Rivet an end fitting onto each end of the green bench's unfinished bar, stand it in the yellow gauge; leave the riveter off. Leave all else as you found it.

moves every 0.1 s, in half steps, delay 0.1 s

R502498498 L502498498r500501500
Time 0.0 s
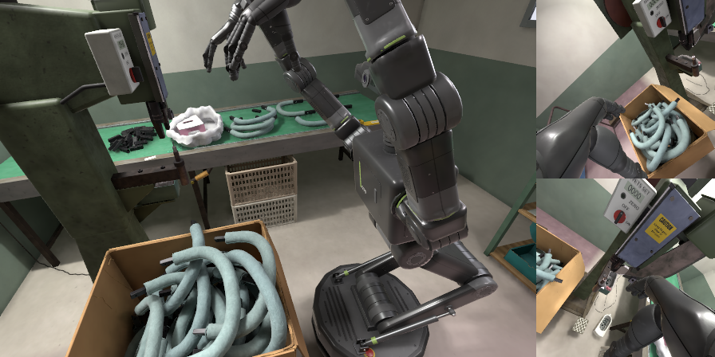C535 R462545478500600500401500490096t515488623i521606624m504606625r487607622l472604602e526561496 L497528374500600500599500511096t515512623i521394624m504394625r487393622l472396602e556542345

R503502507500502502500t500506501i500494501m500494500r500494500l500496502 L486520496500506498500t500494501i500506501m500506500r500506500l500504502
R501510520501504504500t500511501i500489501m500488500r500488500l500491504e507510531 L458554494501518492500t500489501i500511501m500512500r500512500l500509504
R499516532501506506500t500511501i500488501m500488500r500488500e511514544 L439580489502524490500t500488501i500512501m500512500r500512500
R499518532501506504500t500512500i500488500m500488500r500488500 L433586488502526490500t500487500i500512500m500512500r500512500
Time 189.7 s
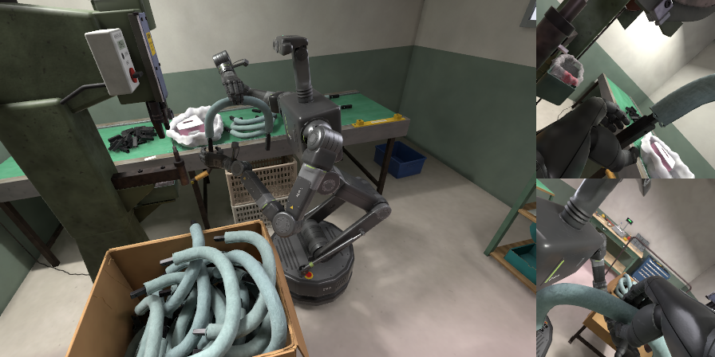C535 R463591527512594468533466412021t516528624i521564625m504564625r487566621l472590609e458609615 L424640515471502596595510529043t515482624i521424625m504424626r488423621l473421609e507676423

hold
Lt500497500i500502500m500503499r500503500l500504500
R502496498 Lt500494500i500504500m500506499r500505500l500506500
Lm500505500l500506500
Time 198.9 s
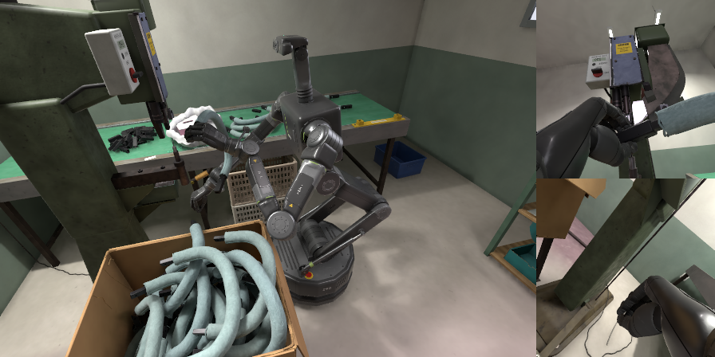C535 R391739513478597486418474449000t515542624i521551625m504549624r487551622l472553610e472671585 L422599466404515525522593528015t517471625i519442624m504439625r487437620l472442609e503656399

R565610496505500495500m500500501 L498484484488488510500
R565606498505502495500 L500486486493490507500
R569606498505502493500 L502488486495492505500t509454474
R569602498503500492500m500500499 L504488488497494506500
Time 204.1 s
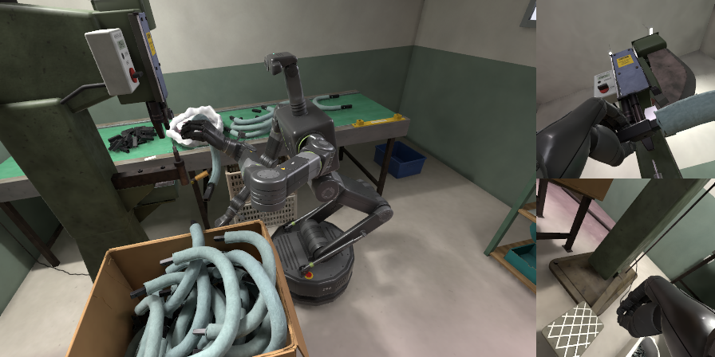C535 R413788513486599491416484448000t515541624i521551626m504550625r487551622l472553610e488702572 L422594460401506512508598516015t514470624i522442624m504438625r488435622l472442609e493607383

R502544500e505558507 Lt506454475i497515493r500510496e491528495
R502546500e505560505 L504494501i497513494e489530494
R500544500e505560505 Le488530496
R500544500e505560505 Le488530496
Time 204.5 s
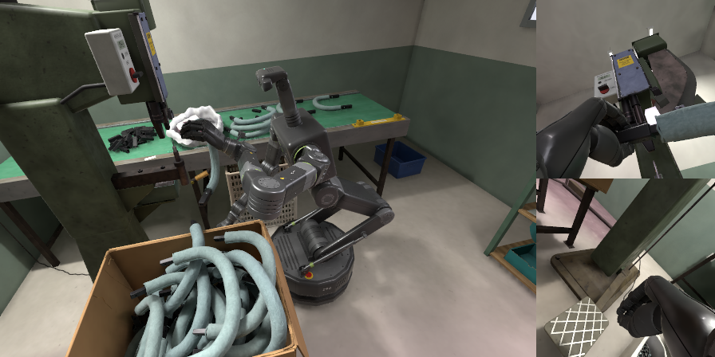C535 R413798513486599491416484448000t515541624i521551626m504550625r487551622l472553610e490714574 L422594460401506512508598516015t510470624i520442624m504438625r487434622l472442609e491613382

R500544500e505560505 Lt510454476i500515494r501510496e486530498
R500542500e505560507 Le486532498
R500538500e507560509 Le486532498
R500536502e507560509 Lt510454475r500509497e486532500
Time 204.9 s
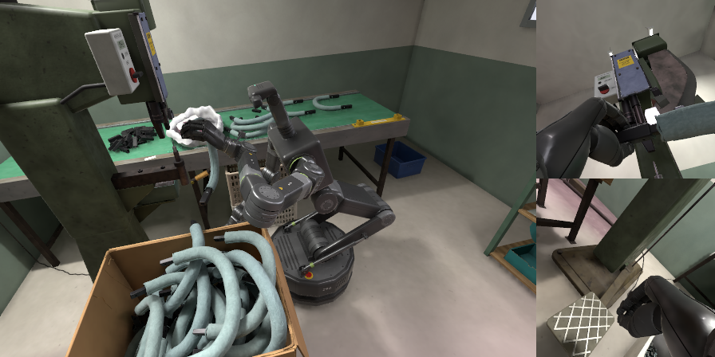C535 R413808513486599491416484448000t515541624i521551626m504550625r487551622l472553610e491726575 L422594460401506512508598516015t511470624i520442624m504438625r488434621l472442609e489619381

R500532502e507558509 L502498502e486532500
R500528500e505552507 Le488530500
R498524500e504544503 Le488526500
R498520500e504536501 Lt511454475e490522500
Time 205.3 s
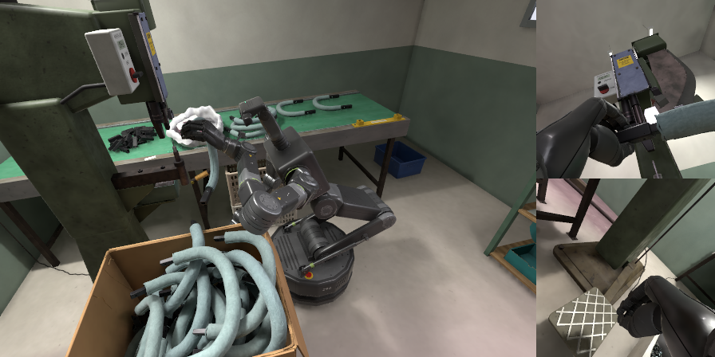C535 R413814513486599491416484448000t515541624i521551626m504550625r487551622l472553610e492737577 L422594460401506512508598516015t511470624i520442624m504438625r487434621l472442609e487625381

R498516500e504528499 L502500500e492520501
R500512498e502522498 Le492516501
R500506498500500502500e503514496
R498500500e503508496
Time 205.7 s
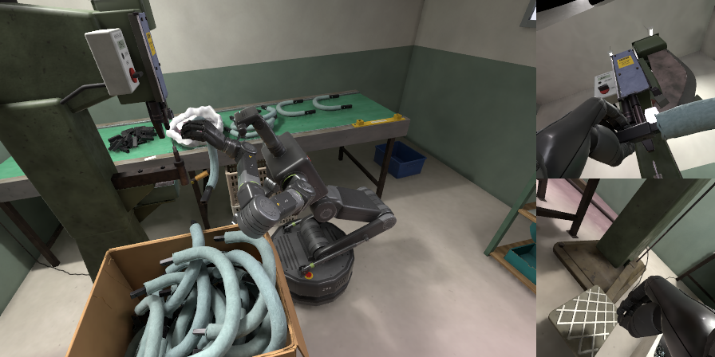C535 R412817513486599491416483448000t515541624i521551626m504550625r487551622l472553610e493742577 L422594460401506512508598516015t512470624i520442624m504438625r487434621l472442609e486628381

Re501504496
L502500500502500498500t512454475
hold
hold
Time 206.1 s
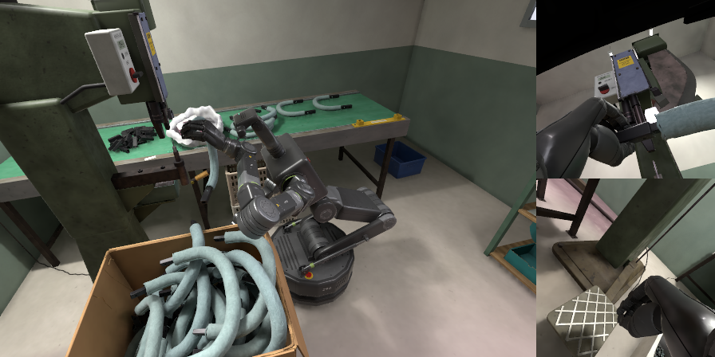C535 R412817513485598491416483448000t515541624i521551626m504550625r487551622l472553610e494742577 L422594460401507512508598516015t513470625i520442624m504438625r487435621l472442609e486628381

hold
L500498502
hold
hold
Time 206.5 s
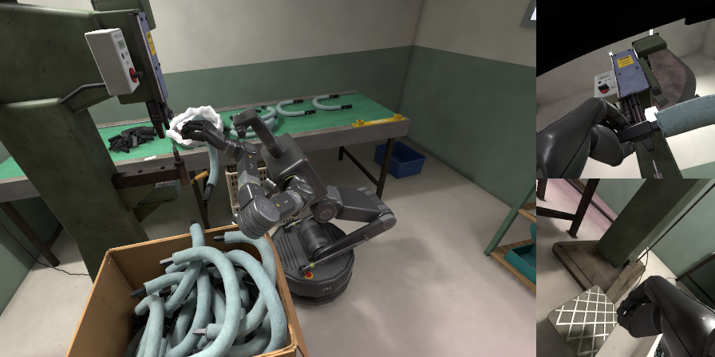C535 R412817513485599491416483448000t515541624i521551626m504550625r487551622l472553610e494742577 L422594460401507512508598516015t513470625i521442625m504439625r487435621l472442609e485628381

hold
hold
hold
hold
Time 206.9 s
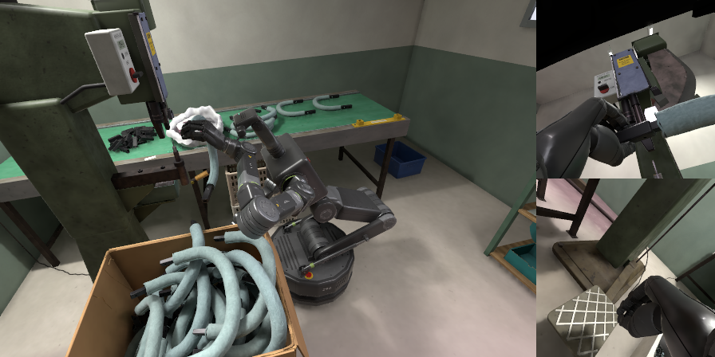C535 R412817513485599491416483448000t515541624i521551626m504550625r487551622l472553610e494742577 L422594460401507511509598516015t513470625i521442625m504439625r487436621l472442609e485628381

hold
hold
hold
Lt511454474r501507498
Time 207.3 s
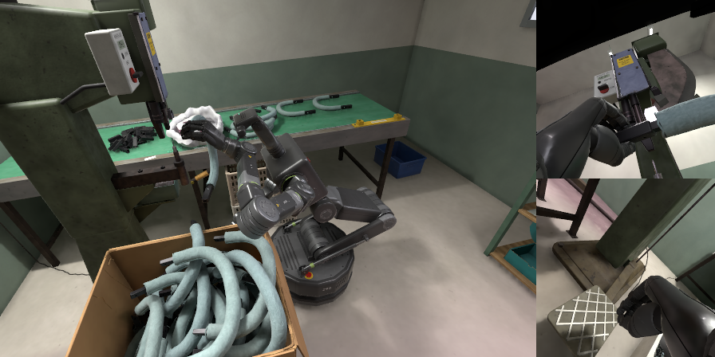C535 R412817513485599491416483448000t515541624i521551626m504550625r487551622l472553610e494742577 L422594460401507512509598516015t513470625i521442625m504439625r487436621l472442609e485628381

hold
hold
hold
hold
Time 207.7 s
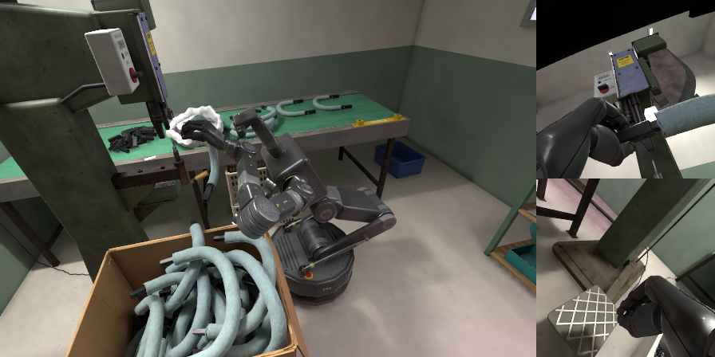C535 R412817513485599491416483448000t515541624i521551626m504550625r487551622l472553610e494742577 L422594460401507512509598516015t514469624i521441625m504438625r487435621l472442609e485628381

hold
hold
hold
hold
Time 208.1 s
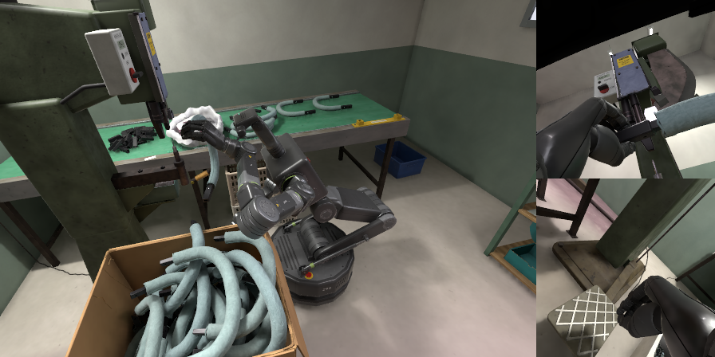C535 R412817513485599491416483448000t515541624i521551626m504550625r487551622l472553610e494742577 L421594460401507512509598516015t514469624i521441625m504438625r487435621l472442609e485628381

hold
hold
hold
hold
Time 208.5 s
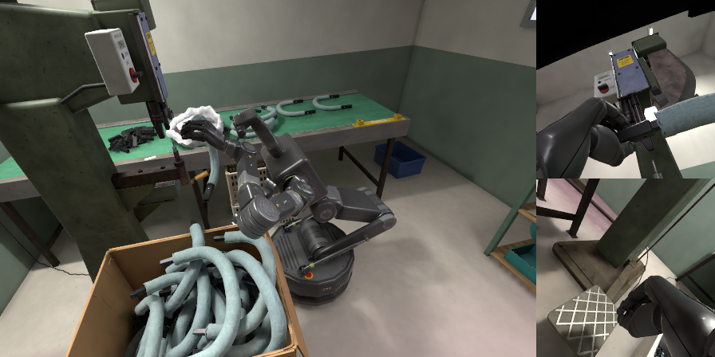C535 R412817513485599491416483448000t515541624i521551626m504550625r487551622l472553610e494742577 L421594460401507512509598516015t514469624i521441625m504438625r487435621l472442609e485628381

hold
R502510498500498500500 L484504496502502500500
R504522499500496500500 L465510491504506503500
R505530497500494500500 L453514487504508503500t512454474i499517493
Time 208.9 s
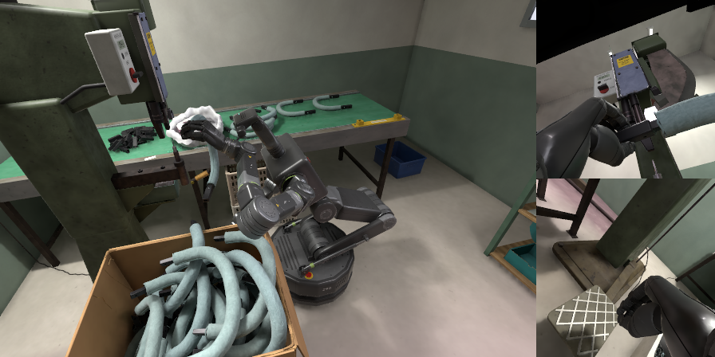C535 R412819512486599491417483448000t515541624i521551626m504550625r487551622l472553610e493742576 L419595460401506513508598516015t514469624i521441625m504438625r487435621l472442609e484631380

R503530496 L457512487504508503500
R503528496500496502500 L463510490504506503500
R505530497500494500500 L467508493e493516495
R503530496500494500500 L468506495
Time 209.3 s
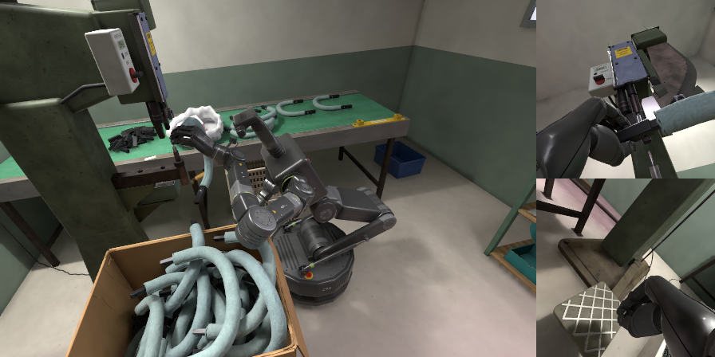C535 R413827512486599490419483444000t515541624i521551626m504550625r487551622l472553610e490743574 L409598457402505518508598517015t515469624i520441625m504439625r487436621l472442609e483636379

R502528498500496500500 L472502496
R507528497498496500500 L474504496
R503526496498496500500 L479502495
R500516498500496500500 L488500498
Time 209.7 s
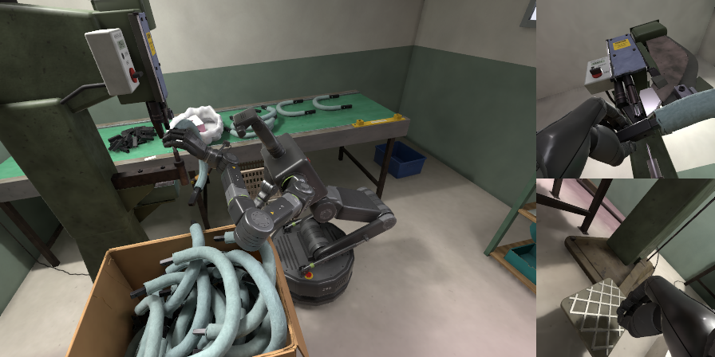C535 R414833511486598489421483442000t515541624i521551626m504550625r487551622l472553610e486743572 L404599456402505518507598517015t515469624i520441625m504439625r487436621l472442609e481638379

hold
hold
R502498500
hold
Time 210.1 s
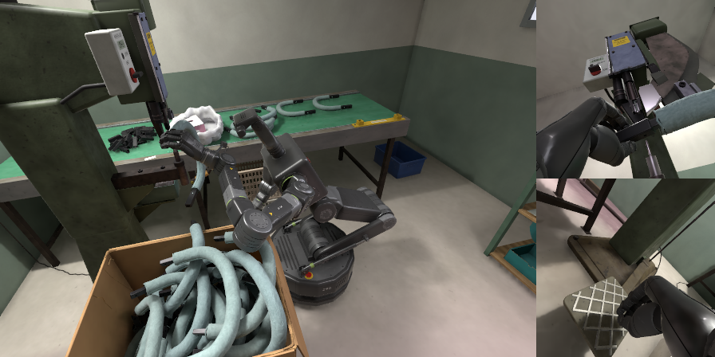C535 R414834511486599490421483441000t515541624i521551626m504550625r487551622l472553610e485743571 L403600456402504518507598517015t515469624i520441625m504439625r487436621l472442609e481638379

hold
hold
hold
L502494502
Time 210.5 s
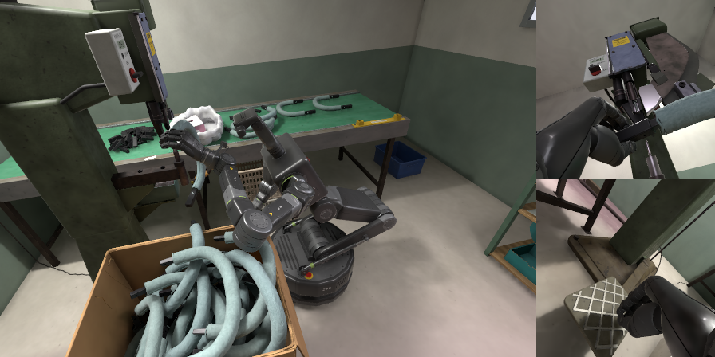C535 R414834511486599490421483441000t515541624i521551626m504550625r487551622l472553610e485743571 L403600456402505518508598517015t515469624i520441625m504439625r487436621l472442609e481638379

hold
hold
Lt510454474i500518492
hold
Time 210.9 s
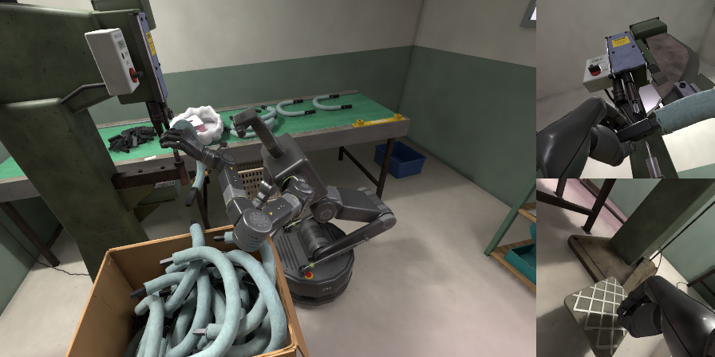C535 R414834511486599490421483441000t515541624i521551626m504550625r487551622l472553610e485743571 L403599456402504517507598517015t515469624i519441625m504439625r487436621l472442609e480638379

hold
hold
hold
hold
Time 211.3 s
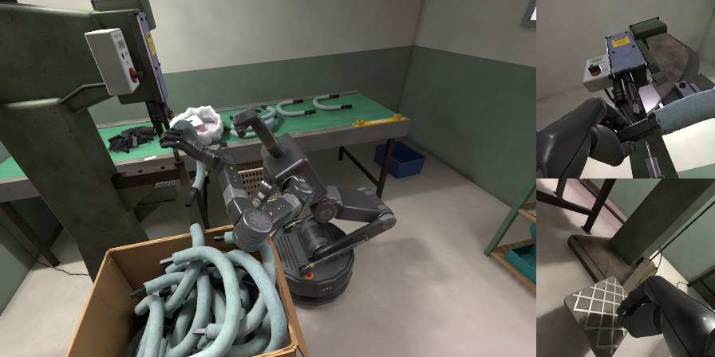C535 R414834511486599490421483441000t515541624i521551626m504550625r487551622l472553610e485743571 L403599456402504517507598517015t515469624i519441625m504439625r487436621l472442609e480638379

hold
hold
hold
hold
